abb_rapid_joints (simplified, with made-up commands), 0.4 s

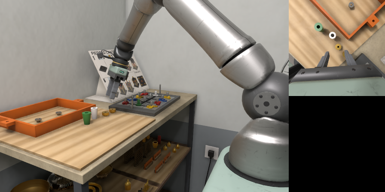R joints 8 43 -27 83 42 61 79, 621 -206 102, 20 24 -95, 77 -63 0, 50. Torso joints 477. Base. Camera 52 559 328, 46 -86 -24, -88 -47 1
MoveAbsJ [8.4,42.6,-27.1,82.6,41.5,61.5,79.2], v10, fine, tool0;
g_MoveTo 50.1;
Set_torso [476.9];
Set_base [0.0,0.0,0.0];

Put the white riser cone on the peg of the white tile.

MoveAbsJ [0.6,39.8,-27.5,90.3,50.6,48.0,97.7], v200, fine, tool0;
Set_base [-0.1,0.0,0.0];
